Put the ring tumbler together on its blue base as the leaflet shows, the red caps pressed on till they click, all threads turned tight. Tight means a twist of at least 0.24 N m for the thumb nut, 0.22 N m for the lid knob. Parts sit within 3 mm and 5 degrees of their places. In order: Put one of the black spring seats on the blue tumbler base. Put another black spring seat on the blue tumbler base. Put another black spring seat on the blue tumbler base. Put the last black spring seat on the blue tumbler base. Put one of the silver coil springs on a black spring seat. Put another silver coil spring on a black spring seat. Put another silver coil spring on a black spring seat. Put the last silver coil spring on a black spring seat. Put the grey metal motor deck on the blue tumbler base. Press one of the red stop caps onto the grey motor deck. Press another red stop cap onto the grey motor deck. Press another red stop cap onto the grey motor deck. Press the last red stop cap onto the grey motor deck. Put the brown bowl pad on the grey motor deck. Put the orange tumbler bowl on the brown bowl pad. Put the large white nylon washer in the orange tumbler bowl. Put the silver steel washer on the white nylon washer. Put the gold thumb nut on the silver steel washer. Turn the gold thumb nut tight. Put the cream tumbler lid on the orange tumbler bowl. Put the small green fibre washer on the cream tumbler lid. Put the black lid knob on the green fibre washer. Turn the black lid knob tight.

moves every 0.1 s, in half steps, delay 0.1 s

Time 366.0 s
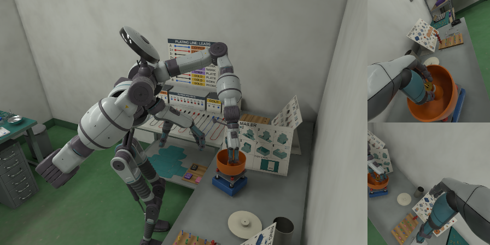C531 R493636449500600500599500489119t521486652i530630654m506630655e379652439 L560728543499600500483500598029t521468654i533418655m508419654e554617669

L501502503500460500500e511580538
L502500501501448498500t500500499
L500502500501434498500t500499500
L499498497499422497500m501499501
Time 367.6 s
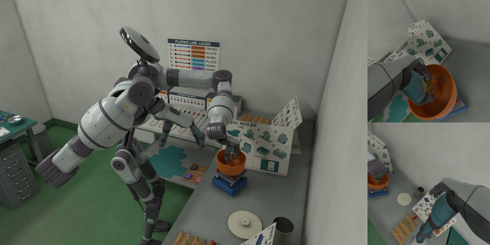C531 R493636449500600500599500489119t521486652i530630654m506630655e379651439 L560728543499600498442498419035t522470654i533414655m509414655e555652631

hold
hold
hold
L500500500t500499500i500502500m500501500
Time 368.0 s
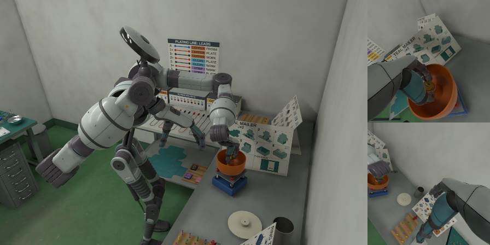C531 R493636450500600500599500489119t521486652i530630654m506630655e379651439 L559728543500600499445499416035t522470654i533414655m509414655e555652630

Lt500495500i500505500m500504500e502484497
L502500501500504500500t500494500i500506500m500506500e502474497
L500500500500506500500i500501500m500506500e501478498
L498498499500508500500t500500499i500502499m500501499
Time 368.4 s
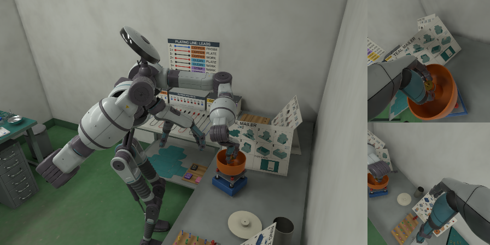C531 R493636449500600500599500489119t521486652i530630654m506630655e379652439 L560728543500600499444499417027t522466654i534418655m509418655e556649630

L498500499500510500500t500491497i499507498m500504498
L498500499500512500500t501484495i499511497m499508496
L500500500500520500500t501481495i499512497m499510496
L500498500500534500500t501479494i498513496m499511496
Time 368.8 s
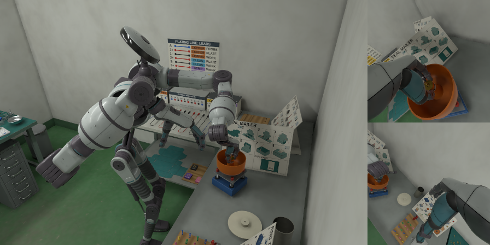C531 R493636450500600500599500489119t521486652i530630654m506630655e379652439 L559728543500600499438499422025t522464652i534418655m509419654e556647631

L500498500500566500500t502477493i498514496e507462540
L500498500500596500500t502481495i498512497m500509497e510446566
L500498500498614499500t502480494m500510496e509442586
L500498500497616501500t503478493i498513496m500511495
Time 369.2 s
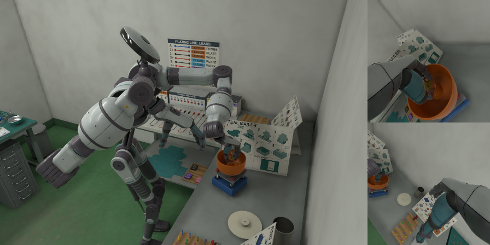C531 R493636449500600500599500489119t521486652i530630654m506630655e379652439 L560728543500600500407500463024t521463653i533419655m509419654e557638642

L500498500497616501500t503477492i498514495m500512495e501460613
L501498498499616502500t503476492
L499498497499614502500t503477493i499514496e493470607
L499498497496610502500t504475492e489468591
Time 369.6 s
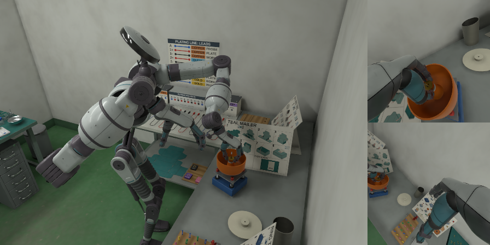C531 R493636450500600500599500489119t521486652i530630654m506630655e379652439 L560728543500600501410500543024t520464652i533420654m509419654e557631663

L497498498496596502500
L497498498496580502500
L496498495498570503500t504476493i498512497e491446503
L495498497498562503500t505477493m499511496
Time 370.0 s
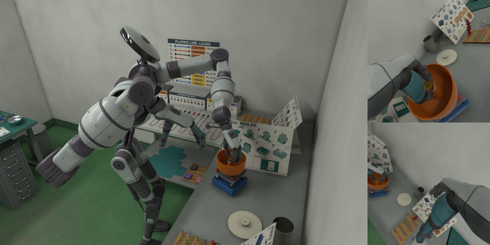C531 R493636450500600500599500489119t521486652i530630654m506630655e379652439 L560728544501600500454500589023t520464653i534420654m509419654e555622670

L495498497498550503500
L496498495499538502500t505478493i498511496m500510496
L496498495501534503500t505479494i499510497e502508497
L496498495501536503500m500508497e512562526
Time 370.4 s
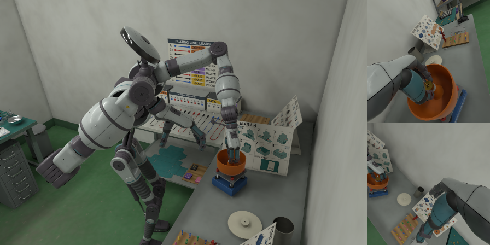C531 R493636449500600500599500489119t521486652i530630654m506630655e380652439 L561728543501600500487500599024t521465653i533421654m509420654e554614667

L495498497499536502500e515600543
L495498497499534502500t504479494
L495498497501522503500i498509497e508570522
L493496496501510503500
